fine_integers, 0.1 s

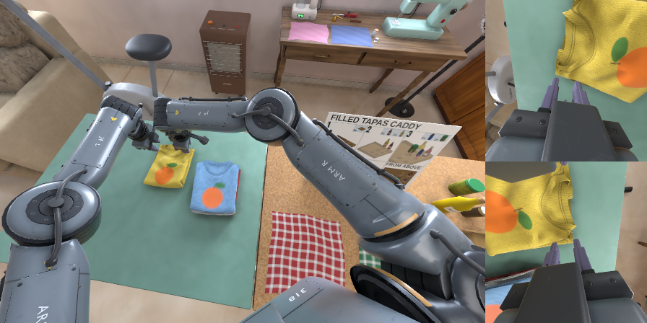R 649 21 878, 22 8 -97, 85 -51 15, 30. L 721 141 877, 22 -2 -98, -84 50 -20, 30. Camera 214 -28 1488, 38 -20 -90, -46 -89 0
64885,2144,87768,26677,15349,3541,2992,72065,14128,87748,-14704,25625,-1831,2959

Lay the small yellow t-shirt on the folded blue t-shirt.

64094,2789,87769,26701,15220,3419,3292,71284,14765,87751,-14771,25724,-1796,3259
